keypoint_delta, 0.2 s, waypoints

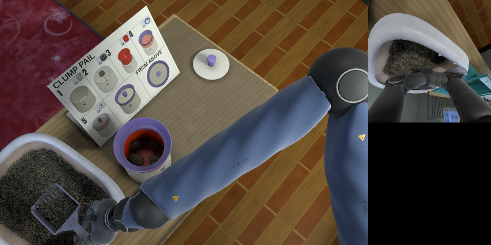R -271 990 115, -59 81 -1, -4 -4 -100, 0, tips 0 -2 164, 15 -27 119, -15 32 178. Base. Camera 1173, 0 92 40, 100 0 0

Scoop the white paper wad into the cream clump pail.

R486502488504502499504502499t500505498i500498498m500484495 B500499498
